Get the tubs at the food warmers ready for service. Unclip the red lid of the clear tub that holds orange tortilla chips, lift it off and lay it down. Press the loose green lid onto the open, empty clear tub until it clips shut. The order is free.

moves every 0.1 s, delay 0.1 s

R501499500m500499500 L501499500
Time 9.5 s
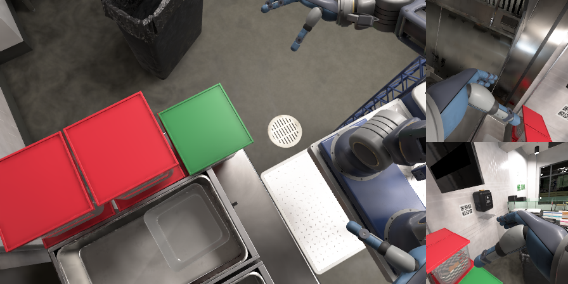C576 R532670356424545452439476575081t513490603i518589604m503590605r489590602e620634291 L543630242408524531534507594080t513510603i518411604m503411605r489410602e672641271

R499501497500498498500
R495505492500494496500t500501500i500499500r500499500
R490508487500490494500t500504501i500498501
R486510482500488492500t500510503i500495502m500497501
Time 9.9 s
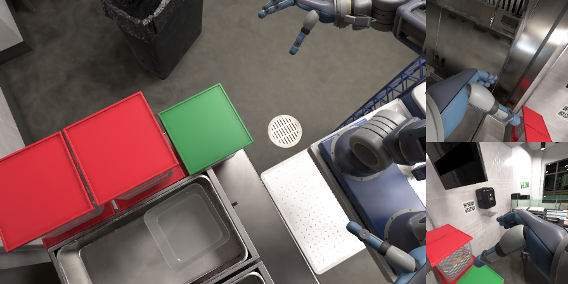C576 R531672353429548448433479571081t513490603i518588605m503589605r489589602e620634292 L543630242408524531534507594080t513510603i518411604m503411605r489410602e672641271

R484511478500487490500t500508502m500497500r500499500
R483511477500486490500t500500501i500499500m500499500
R481512476501485490500t500499500i500501500r500497500
R480512474501485490500t500497499i500503499m500499500r500499500
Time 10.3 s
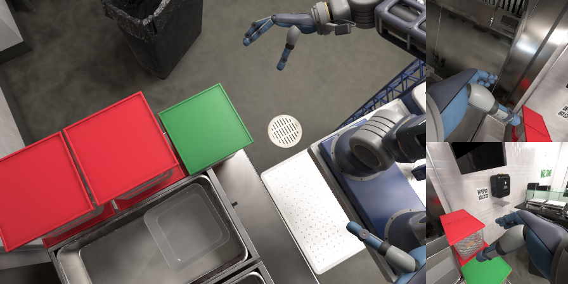C576 R524677343449557436418490556076t513496605i518583606m503587605r490588602e616632297 L543630242408524531534507594080t513510603i518411604m503411605r489410602e672641271

R479512471501485490500t500503501i500502500m500499500r500496500
R477512469501485491500t500516502i500493501m500495500r500495500
R475512467502485491500t500501500i500497500m500500499r500496500
R473513464502485491500t500511501i500494501m500497500r500497500
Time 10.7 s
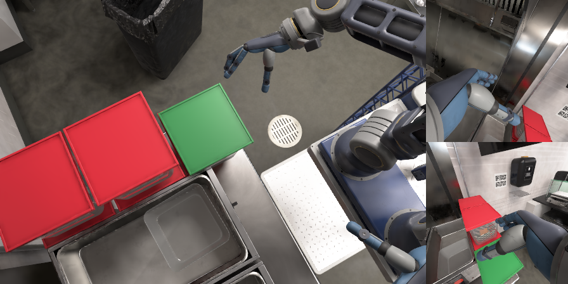C576 R515683330474564428407502536067t513503606i518580607m503584605r490583602e610631303 L543630242408524531534507594080t513510603i518411604m503411605r489410602e672641271

R472514461502486492500t500495498i500504498m500496500r500497500
R471514460503487494500i500504498m500494500r500496500
R472515460503489495500t500496498i500501498m500495500r500496500
R473516460504491496500t500501500i500503499m500499500r500498500
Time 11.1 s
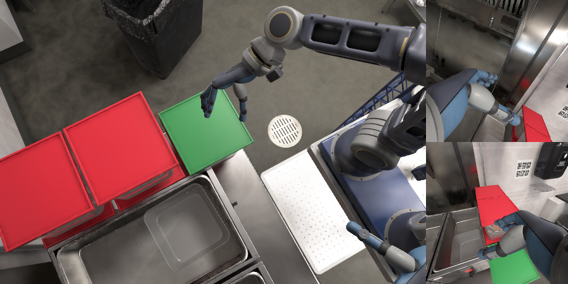C576 R503690312497569428402512515065t513501605i517578607m503580605r490579602e600630310 L542630242408524531534507594080t513510603i518411604m503411605r489410602e672641271

R474517459505492498500t501515500i500498500m500496500r500498500
R475518459505494500500t500504500i500502499m500495500r500496500
R477520459506496501500i500494498r500495500
R479522459506497501500t499498499i500495498m500495500r500495500
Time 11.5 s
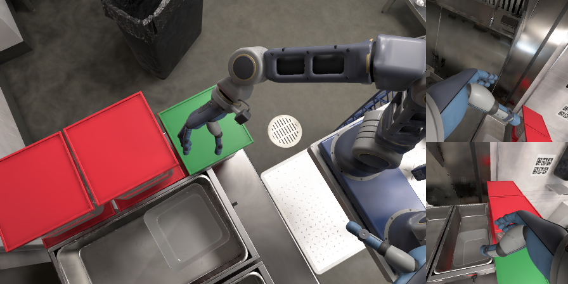C576 R491698294507574433401514506055t513509605i517578607m503575605r490576602e590631313 L542630242408524531534507594080t513510603i518411604m503411605r489410602e672641271

R481524460507499502500t500502500i500493499m500495500r500495500
R482526461508500504500t500512500i500499501
R485529462509501505500t500504500i500495500m500495500r500496500
R487531463509502505500t500511499i500492500r500494500
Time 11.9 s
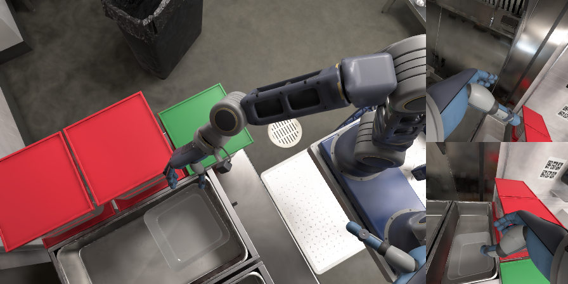C576 R482710277505582442401510505046t513512605i517572606m504570605r490570602e579633312 L542630242408524531534507594080t513510603i518411604m503411605r489410602e672641271

R489530466509503505500t501519496i500485498m500493499
R491529470509503505500t500501500i500499500m500499500
R493528473509503505500t500495500i500501500m500498500
R495527475509503505500
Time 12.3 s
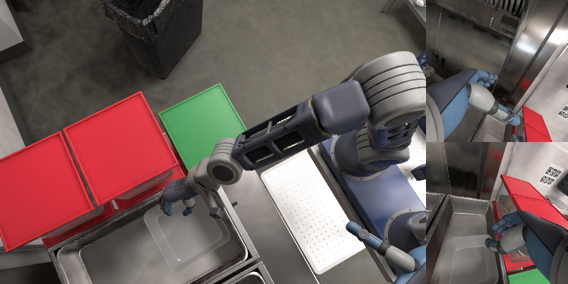C576 R477724263497589454401502510029t513522603i517562605m504565605r490565602e569637307 L542630242408524531534507594080t513510603i518411604m503411605r489410602e672641271

R497527477509503506500
R497528477510503506500
R497534476512504507500
R499538474514503508500
